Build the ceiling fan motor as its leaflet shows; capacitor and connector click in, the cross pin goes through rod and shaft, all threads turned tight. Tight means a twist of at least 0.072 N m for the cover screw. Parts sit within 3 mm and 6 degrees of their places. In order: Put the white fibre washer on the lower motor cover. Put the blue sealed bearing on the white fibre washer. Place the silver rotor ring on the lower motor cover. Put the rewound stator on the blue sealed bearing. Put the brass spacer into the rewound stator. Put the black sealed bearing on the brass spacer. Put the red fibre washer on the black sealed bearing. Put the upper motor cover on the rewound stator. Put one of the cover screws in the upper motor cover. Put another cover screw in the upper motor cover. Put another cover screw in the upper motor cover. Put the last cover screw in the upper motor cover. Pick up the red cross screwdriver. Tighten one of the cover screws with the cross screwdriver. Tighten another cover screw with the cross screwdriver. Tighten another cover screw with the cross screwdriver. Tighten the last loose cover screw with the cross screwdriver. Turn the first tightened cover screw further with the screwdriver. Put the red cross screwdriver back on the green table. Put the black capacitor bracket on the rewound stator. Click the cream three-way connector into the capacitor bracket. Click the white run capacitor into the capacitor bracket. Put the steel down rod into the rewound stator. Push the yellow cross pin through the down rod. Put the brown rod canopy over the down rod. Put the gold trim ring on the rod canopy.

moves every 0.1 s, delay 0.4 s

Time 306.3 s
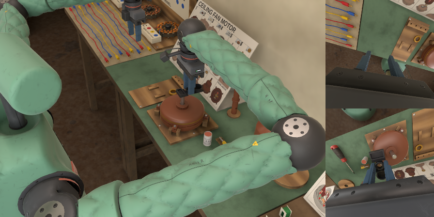C540 R521694507500600500458500591024e568639389 L471691592500600499552499415050e348665602

hold
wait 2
R497499504
R493499510
R488500518
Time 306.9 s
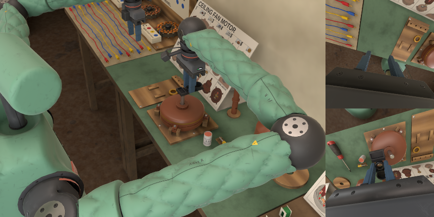C540 R522694508500600500456500590024e568639390 L471691592500600499553499415050e348665602

R486502522
R489509517
R495516509
R498517502e501511509
R499514499e501508506
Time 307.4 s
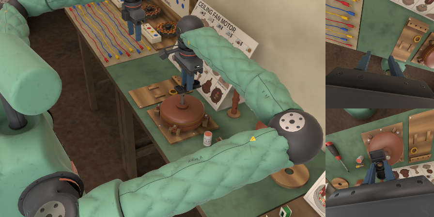C540 R518694513500600500456500590024e567639398 L471691592500600499553499415050e348665602

R499512498
R500515498
R500522499
R500528499
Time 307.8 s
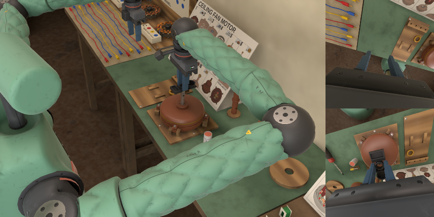C540 R516700517500600500456500590024e567642401 L471691592500600499552499415050e349665602

R499525499
R499518499
R499510499
R499505498
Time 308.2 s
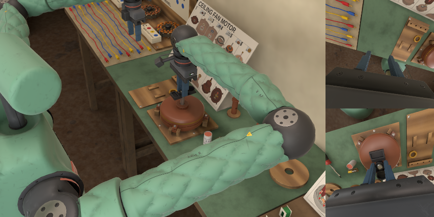C540 R516708517500600500456500590024e568647402 L471691592500600499553499415050e348665602

R500502498
R500500499
hold
hold
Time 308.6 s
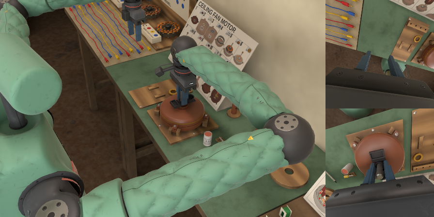C540 R516716517500600500456500590024e569650402 L471691592500600499552499415050e348665602

R499499499500500500511
hold
hold
hold
R500495498
